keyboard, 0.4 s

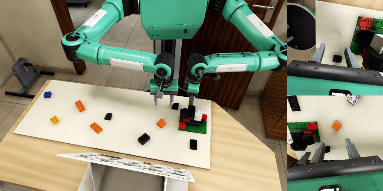R 53 728 629, 1 100 -1, -100 1 6, 52. L 195 802 716, 0 100 -1, -26 -1 -97, 52. Base. Camera 877, -4 73 68, 100 5 0

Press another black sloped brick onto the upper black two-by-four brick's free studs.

R> a102 f17 w4 q9 L> a65 f17 s2 e1
